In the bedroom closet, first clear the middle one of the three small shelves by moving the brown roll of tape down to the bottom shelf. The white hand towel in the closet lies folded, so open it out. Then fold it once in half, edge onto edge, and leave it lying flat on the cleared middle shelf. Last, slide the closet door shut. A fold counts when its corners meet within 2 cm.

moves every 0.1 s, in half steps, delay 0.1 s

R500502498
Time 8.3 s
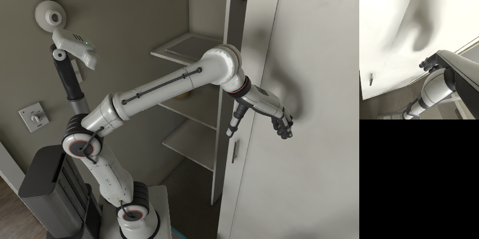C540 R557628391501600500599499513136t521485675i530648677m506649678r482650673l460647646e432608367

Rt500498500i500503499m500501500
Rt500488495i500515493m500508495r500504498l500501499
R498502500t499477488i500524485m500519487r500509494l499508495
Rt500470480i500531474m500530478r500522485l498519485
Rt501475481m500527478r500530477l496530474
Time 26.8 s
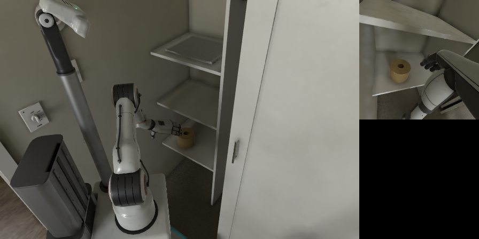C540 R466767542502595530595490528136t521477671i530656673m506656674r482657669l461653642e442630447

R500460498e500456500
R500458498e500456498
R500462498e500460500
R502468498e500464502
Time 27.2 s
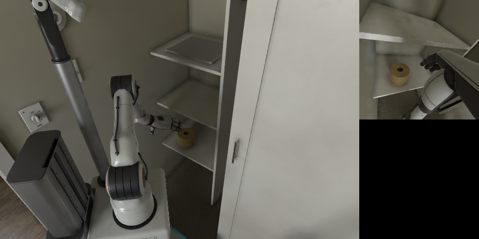C540 R466758543502595530595490528136t521477671i530656673m506656674r482657669l461653642e442621447

R502480498e500474504
R500492498
hold
hold
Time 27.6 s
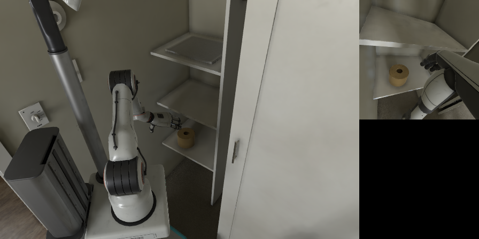C540 R466754542502595530595490528136t521477671i530656673m506656674r482657669l461653642e442616448

hold
hold
R512472493494498498500t500502501i500498501m500497501r500498502l500493505
R525440487486498495500t500507504i500493504m500492504r500492504l500489507
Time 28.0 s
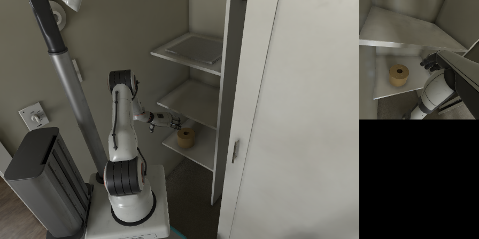C540 R466754542502596529595490529136t521477671i530656673m506656674r482657669l461653642e442616448

R529406486480494497500t500511505i500490505m500488504r500488504l500488507
R527390485478490497500t500510504i500489504m500489502r500488502
R525378487478486499500t500510502i500489502m500490501r500489500l500496502
R519376487478484501500t500507501i500491501m500488500r500488500l500493503
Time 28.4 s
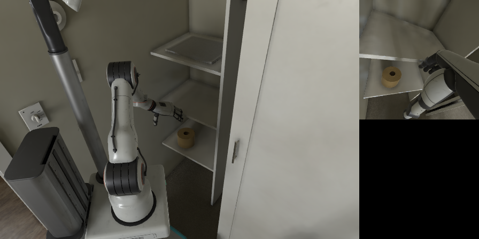C540 R472733539504599516593491535134t521488676i530644678m506643678r482643673l461640650e445603440

R513372491482482503500i500489500m500488500r500488500l500491504
R511374491486480505500t500506500i500489500m500488500r500487500
R511372491490478505500t500511500i500490500m500488500r500488500l500493503
R511374491492478504500t500511500i500489500m500488500r500488500l501490502
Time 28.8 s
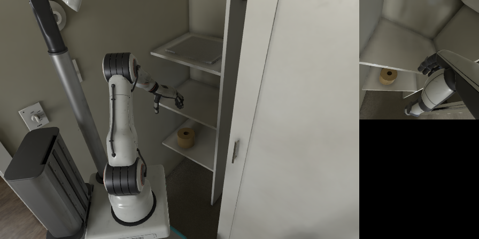C540 R475705536500600504587498549111t521497677i530630678m506628678r482627672l460631653e449589427

R513374491496480504500t500511500i500489500m500488500r500488500l500489501
R515372491500480504500t500511500i500489500m500488500r500488500l500488500
R519376491502480502500t500511500i500489500m500488500r500488500l500490500
R520376493506480498500t500510500i500488500m500488500r500488500l500488500
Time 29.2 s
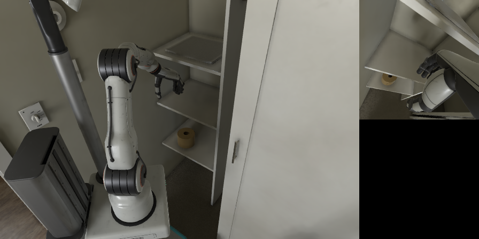C540 R478677534497600503579500562082t521511677i530616678m506613678r482612673l461616655e452579412

R524378493508480496500t500510500i500488500m500488500r500488500l500489500
R527378491510482495500t500511500i500487500m500488500r500488500l500489500
R529378492511482491500t500511500i500487500m500488500r500489500l500489500
R530380494513482491500t500511500i500488500m500495500r500495500l500490500
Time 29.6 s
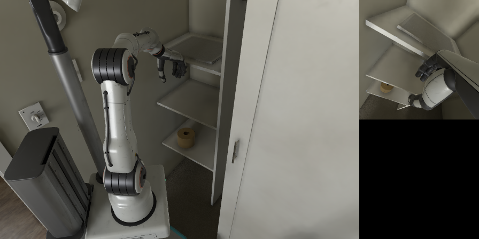C540 R483650533501600509569493573053t521524677i530600678m506597678r482597673l461602655e454574399

R540396508511486491500t500511500i500493500m500495500r500496500l500495500
R549418527508490492500t500512500i500496500l500497500
R557452553504494496500t500503499i500497499
R562482571500498500500t501513497i500492498m500495499
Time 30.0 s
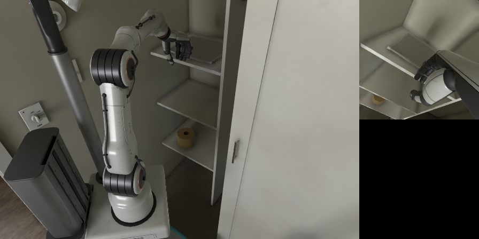C540 R493628537506599516560484578031t521538677i530590678m506591678r482591673l461594655e455572395

R566500582498500502500t500504500i500500499m500499500
R564500582500500502500t500508498i500498499m500498499
R556500571500500502500t499496501i500504501m500502500
R551500565t499498501
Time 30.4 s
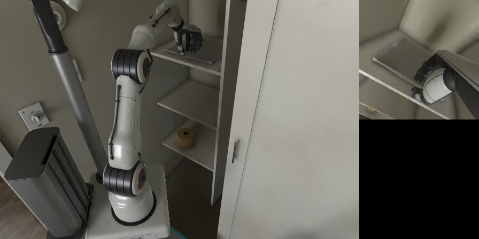C540 R507627555504599513560487579021t522546675i530587677m506588677r482591673l461594655e462581414

R543500556502502500500
R534500544502502500500
R526500535
R517500523502500500500
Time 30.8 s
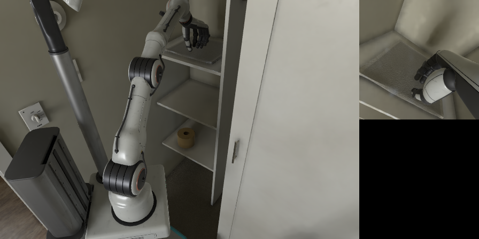C540 R515627566503599513560488579026t521542677i530589678m506590677r482591673l461594655e469596432

R508502508
hold
hold
hold
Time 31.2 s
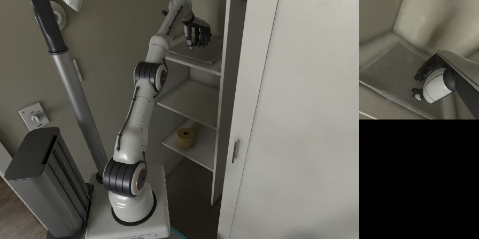C540 R517627569503599513560488579026t521542677i530590678m506590678r482591673l461594655e471603438

hold
hold
R498504494
hold
R498502494
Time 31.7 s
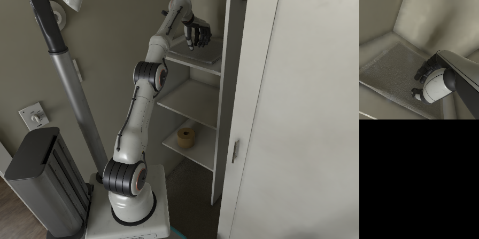C540 R517627569503599513560488579026t521542677i530590678m506590678r482591673l461594655e471603437

hold
hold
R501520510
R505538524
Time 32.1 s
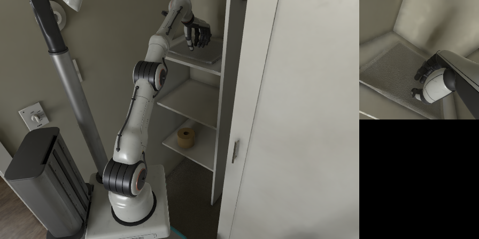C540 R517627569503599513560487579026t521542677i530590678m506590677r482591673l461594655e471602437

R507546522
R505532510
R502514500
Rt500501500
